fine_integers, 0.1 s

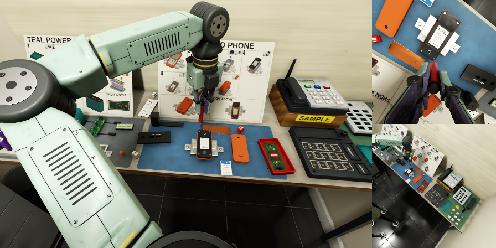R 680 -15 948, 0 0 -100, -53 85 0, 13. Base. Head 4 45. Camera 237 5 1319, 70 5 -71, 6 -100 0
67975,-1523,94817,-8580,30195,-23,1268,0,0,0,646,7897

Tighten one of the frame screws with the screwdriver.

68000,-1561,94890,-16030,26985,-11,0,5,-23,0,637,7893
